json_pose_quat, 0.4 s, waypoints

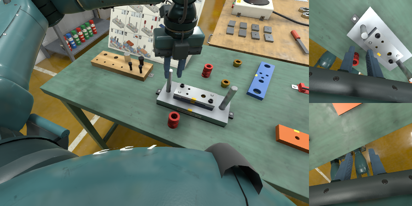R 309 -266 146, 0 0 -100, -23 -97 0, 36. L 413 112 141, 1 1 -100, 49 -87 0, 26. Base. Head 24 52. Camera 98 31 411, 56 25 -79, 41 -91 0
{"right": {"position": [0.309, -0.266, 0.146], "rotation": [0.001, 0.993, -0.118, 0.002], "gripper": 0.036}, "left": {"position": [0.413, 0.112, 0.141], "rotation": [0.002, -0.967, -0.254, -0.008], "gripper": 0.026}, "base": [0.000, 0.000, 0.000], "head": [0.420, 0.909]}

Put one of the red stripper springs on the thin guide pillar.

{"right": {"rotation": [0.000, 0.993, -0.118, 0.001]}, "left": {"position": [0.332, 0.070, 0.083], "rotation": [0.003, -0.967, -0.254, -0.006], "gripper": 0.050}}
